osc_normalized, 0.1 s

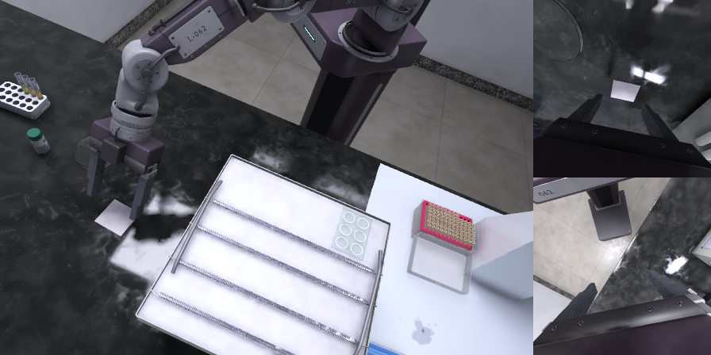R 406 35 1147, 0 0 -100, 0 100 0, 110. L 671 345 914, 37 32 -87, -64 77 1, 84. Camera 633 707 1511, -36 -45 -82, -90 39 18

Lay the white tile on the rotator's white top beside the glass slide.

[0.000, 0.000, 0.000, 0.000, 0.000, 0.000, -1.00, 0.000, 0.000, 0.000, 0.000, 0.000, 0.000, -0.53]
